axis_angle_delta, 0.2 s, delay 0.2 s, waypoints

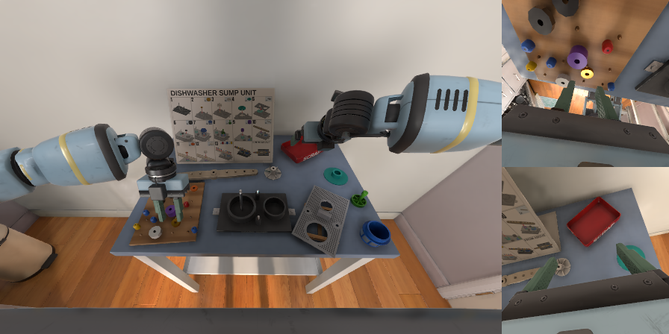R 608 -195 158, 62 0 -79, 0 -100 0, 110. L 404 224 55, -44 0 -90, 0 -100 0, 38. Base. Head 0 46. Camera 178 0 488, 69 0 -72, 0 -100 0

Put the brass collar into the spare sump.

right position: 0.0 0.0 0.0
left position: 0.1 0.1 -3.2
base: 0.1 0.0 -0.1
head: -0.6 -1.0
